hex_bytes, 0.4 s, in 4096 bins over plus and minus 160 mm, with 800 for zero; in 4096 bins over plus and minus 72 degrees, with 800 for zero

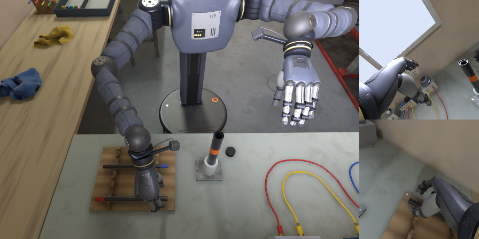R -70 693 175, 21 98 0, 0 0 -100, 45, tips 15 17 125, 23 76 126, 6 77 125, -9 40 66, -21 39 59. L 254 420 312, -9 87 -49, 16 50 85, 96, tips 15 12 123, 21 -106 124, 4 -106 125, -13 -107 122, -28 -104 102. Base. Camera 1530, -1 83 56, 100 1 0

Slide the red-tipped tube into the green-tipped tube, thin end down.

7F88088168047EA7F3892800800800800800800800800800800800800800800800800800800800800800000800800800800800800800800800800800800800800800800800800
